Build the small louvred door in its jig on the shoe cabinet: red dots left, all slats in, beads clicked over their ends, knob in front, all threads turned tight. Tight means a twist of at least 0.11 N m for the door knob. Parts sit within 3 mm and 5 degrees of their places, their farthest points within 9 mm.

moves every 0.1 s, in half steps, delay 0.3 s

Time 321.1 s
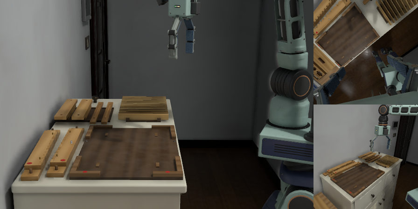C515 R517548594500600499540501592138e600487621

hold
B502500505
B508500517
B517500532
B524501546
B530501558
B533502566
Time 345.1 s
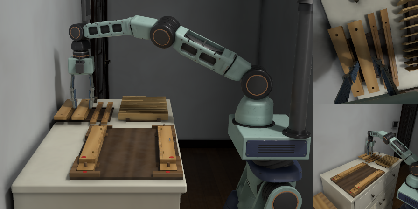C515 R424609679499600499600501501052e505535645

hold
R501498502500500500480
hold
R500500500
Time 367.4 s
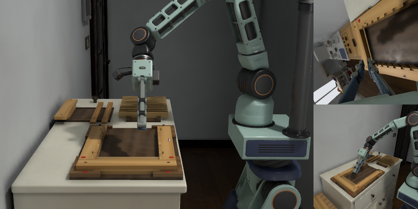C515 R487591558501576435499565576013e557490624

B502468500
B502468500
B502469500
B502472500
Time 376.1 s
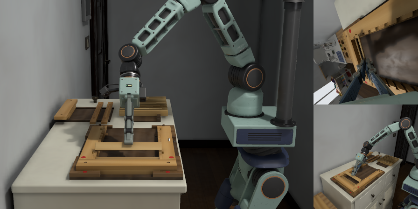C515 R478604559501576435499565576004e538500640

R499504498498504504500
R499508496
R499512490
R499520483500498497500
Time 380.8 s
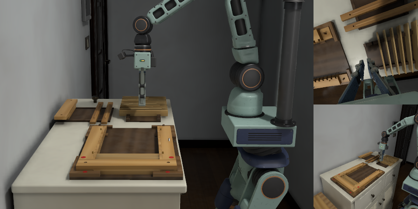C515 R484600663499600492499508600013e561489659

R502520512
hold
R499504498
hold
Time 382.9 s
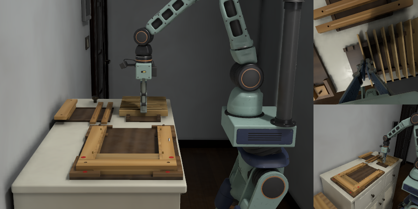C515 R485611673499600500499500600004e555490659

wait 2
R500490500
R500476500
R499456496
R498442486497500500500
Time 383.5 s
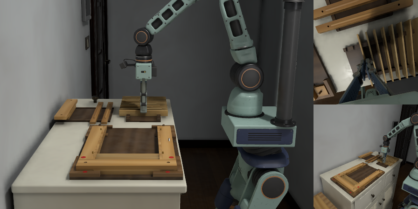C515 R485611673499600500499500600004e555490659

R498446463493500501500
R496460439489500499500
R492480415483500498500
R489494400479500499500
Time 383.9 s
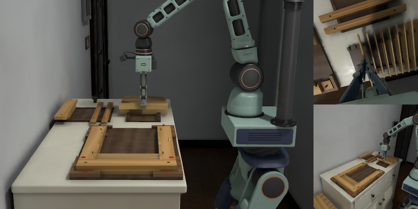C515 R485601671499600498499502600004e562488659

R491502393479500499500
R491502393479500499500
R491502393477500501500
R490502394477500501500
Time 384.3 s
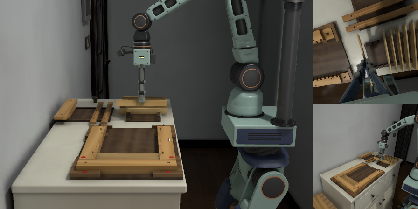C515 R484597652500599486499514599004e561488658

R490500394477500501500e482506481
R490502394477500501500
R493502394477500501500
R492500397477500501500
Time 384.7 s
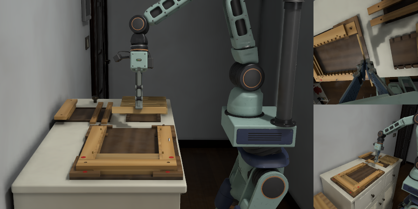C515 R482597628500596470499530596004e558489654

R491500396477500501500
R490502394479500499500
R490502394479502499500
R490502394477502501500
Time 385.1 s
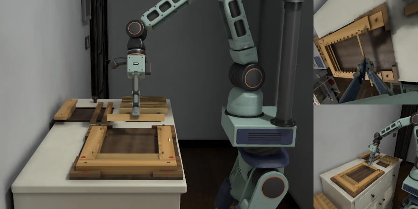C515 R480597605500589455498545589004e553491651

R492506400480500501500
R493514410483500501500
R494522427487500500500
R498526447491500502500
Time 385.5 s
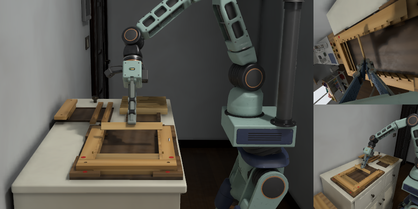C515 R478598581501581442499558581004e546495646

R499522467
R499516483
R499508496
R500502500
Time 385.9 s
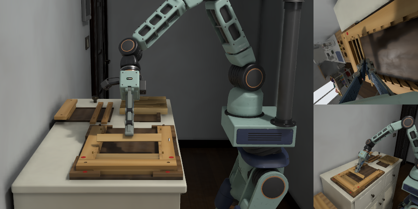C515 R477602567501576436499564576004e540498643

hold
hold
R499502498498502501500
R500506497500504503500
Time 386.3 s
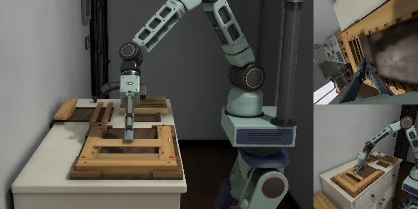C515 R477604565500576435499565576004e539499643

R502510493
R503514487500500500500
R499520483500498497500
R499524480499498496500
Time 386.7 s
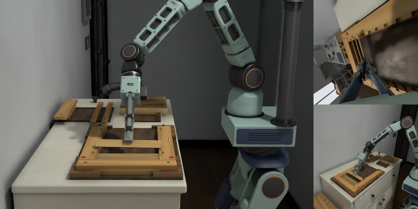C515 R477605564498576435499565576004e539499642

R499522480
R498518486500500500500
R499510493
hold
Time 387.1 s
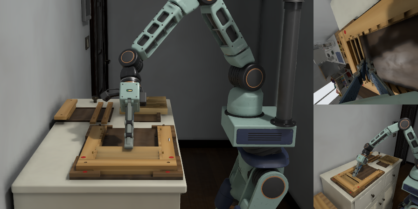C515 R477610560501576435500565576004e535502640

hold
R500500500500500500510
R500500500500500500507
hold
hold
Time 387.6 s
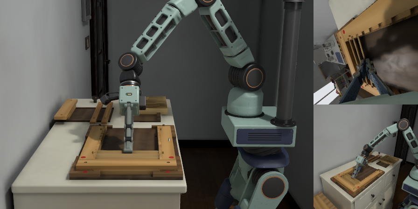C515 R477611559501576435499565576004e534502639

hold
hold
R501492507
R501480517
R501464536
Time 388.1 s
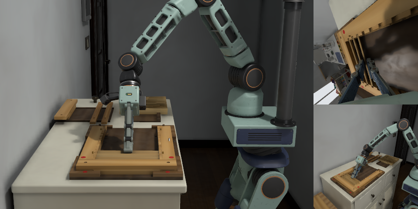C515 R477611559501576435499565576013e534502639

R499454552503500500500
R502460577507500499500
R506474594514498498500
R506486607517500499500
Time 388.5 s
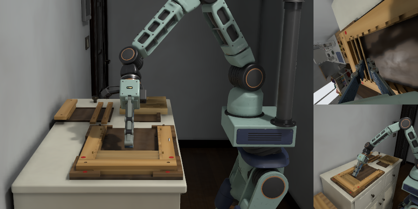C515 R477604567500577436499564577013e540498643

R507496609520500499500
R510500609521500501500
R509500607521498501500
R507500609520498499500
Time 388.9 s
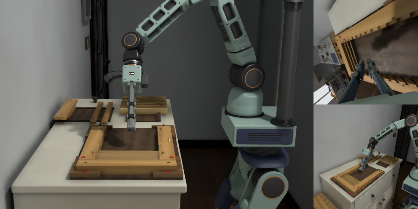C515 R479600589500584445500555584013e548493649

R507502611522500498500
R508502610523500499500
R507500609521500501500
R508500610521500501500
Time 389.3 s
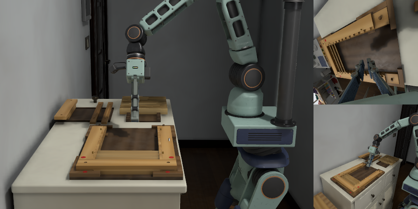C515 R480600613500591458499542591013e554491653

R508500610523500499500
R508500610523498499500
R507500609521500501500
R507500609521500501500
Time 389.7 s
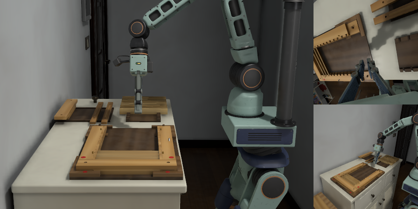C515 R482600637499596473499527596013e558489657

R507498609520500499500
R506500604520500499500
R506504594520500499500
R506516576516500500500
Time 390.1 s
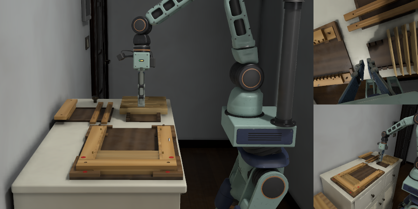C515 R484600661499599487499513599013e560489659

R504524554511500501500
R502526530507500499500
R501520510e485504492
R500512503
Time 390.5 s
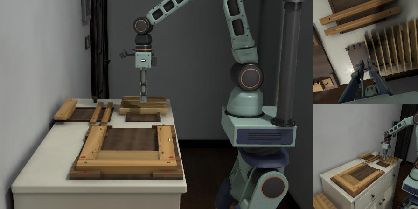C515 R485603678499600498500502600013e558489661

hold
hold
hold
hold
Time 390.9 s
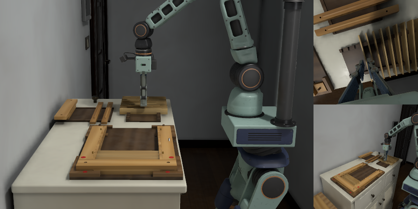C515 R485606680500600499500501600013e556490660

hold
R502506499
R502512499
R500518500
R498522501501500502500
R500520500
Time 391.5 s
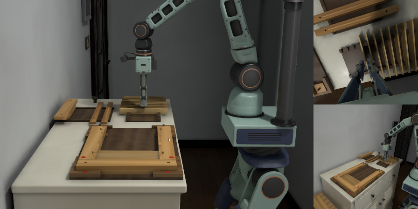C515 R485607680500600499500501600013e556490659

R500512497
R500506500
hold
hold
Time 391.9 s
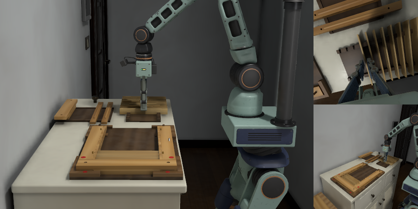C515 R485611680499600500500500600013e554490659

R500498500500500500487
hold
hold
hold
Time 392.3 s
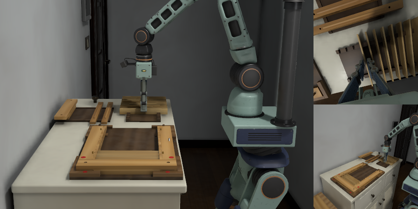C515 R485611680499600500500500600013e554491659

hold
hold
hold
hold
